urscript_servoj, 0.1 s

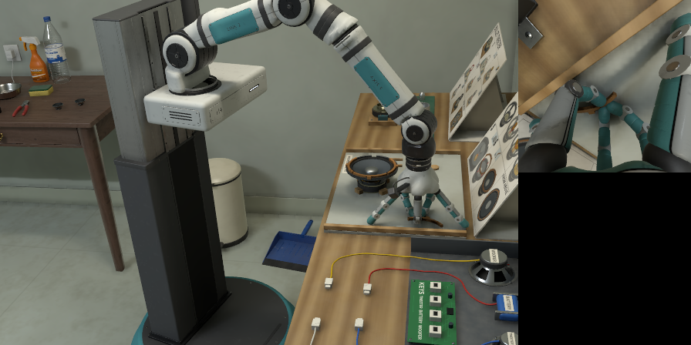R joints -2 62 78 0 40 -106, 681 19 10, 0 0 -100, -30 95 0, 5, tips 0 -10 133, 113 -36 129, 7 8 134, -7 8 134, -111 -36 131. Torso joints 748. Base. Camera 1082 -1312 863, -48 75 -45, 86 50 -9
servoj([-0.0301, 1.0795, 1.3649, -0.0025, 0.6936, -1.8475])
rq_move(247)
set_thumb([0.000, -0.010, 0.133])
set_index([0.113, -0.036, 0.129])
set_middle([0.007, 0.008, 0.134])
set_ring([-0.007, 0.008, 0.134])
set_little([-0.111, -0.036, 0.131])
set_torso([0.748])
set_base([0.000, 0.000, 0.0000])

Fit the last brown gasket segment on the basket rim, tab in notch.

servoj([-0.0296, 1.0725, 1.3717, -0.0040, 0.6944, -1.8467])
rq_move(253)
set_thumb([0.000, -0.009, 0.132])
set_index([0.107, -0.035, 0.134])
set_middle([0.005, 0.007, 0.132])
set_ring([-0.005, 0.008, 0.132])
set_little([-0.110, -0.036, 0.132])
set_base([0.000, 0.000, -0.0001])
